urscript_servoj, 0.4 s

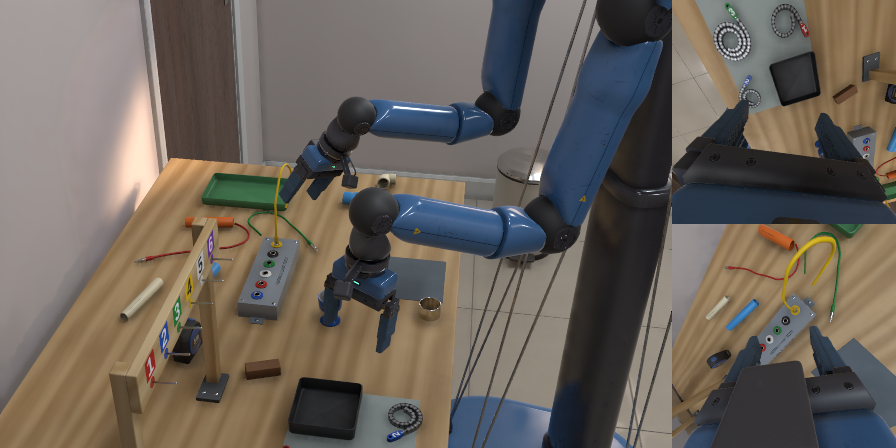R joints -11 -3 109 -19 -80 71, 510 -204 186, 47 -23 -85, -80 -52 -30, 70. L joints 6 8 103 1 -106 -143, 494 258 197, 10 0 -100, 68 -73 7, 94. Torso joints 830. Base. Camera 752 1333 1109, -17 -82 -54, -98 20 1
servoj([-0.1889, -0.0600, 1.8941, -0.3238, -1.3885, 1.2386]) # right
rq_move(64) # right
servoj([0.1094, 0.1334, 1.8056, 0.0141, -1.8426, -2.5010]) # left
rq_move(0) # left
set_torso([0.830])
set_base([0.000, 0.000, 0.0000])

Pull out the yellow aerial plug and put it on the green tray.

servoj([-0.2366, -0.1473, 1.8295, -0.4326, -1.1595, 1.0914]) # right
rq_move(107) # right
